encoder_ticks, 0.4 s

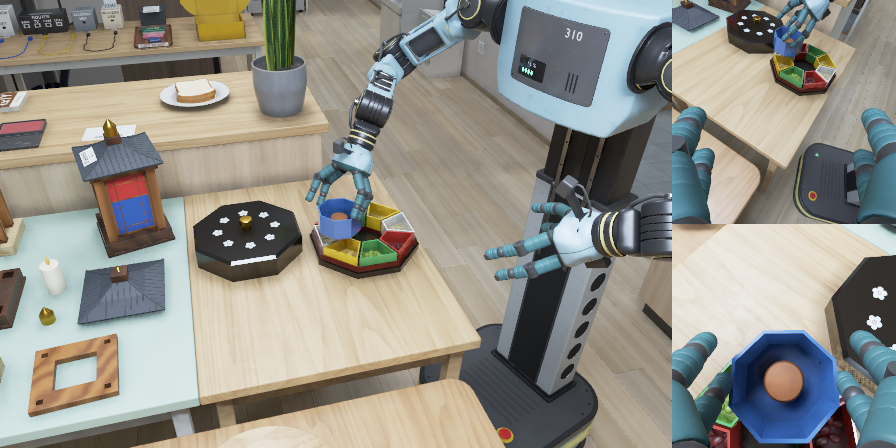R joints 15 55 -39 122 32 -58 121, 487 -188 950, 58 23 -78, 37 -93 0, 99, tips 19 -58 131, 19 58 131, -19 50 133, -19 -50 132. L joints 6 39 13 109 -81 98 -140, 422 236 1096, 10 -83 -54, -96 -22 15, 112, tips 19 66 131, 19 -66 131, -19 -66 131, -19 66 131. Torso joints 803. Base. Camera 1036 668 1611, -44 -69 -57, -84 54 0
2219,2670,1601,3431,2411,1389,3423,99,19,-58,131,19,58,131,-19,50,133,-19,-50,132,2118,2490,2198,3292,1123,3163,458,112,19,66,131,19,-66,131,-19,-66,131,-19,66,131,803,0,0,2048

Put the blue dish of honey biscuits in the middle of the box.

2041,2825,1619,3536,2345,1530,3487,100,19,-58,131,19,58,131,-19,32,133,-19,-33,133,2120,2491,2195,3290,1121,3162,457,112,19,66,131,19,-66,131,-19,-66,131,-19,66,131,803,0,0,2048
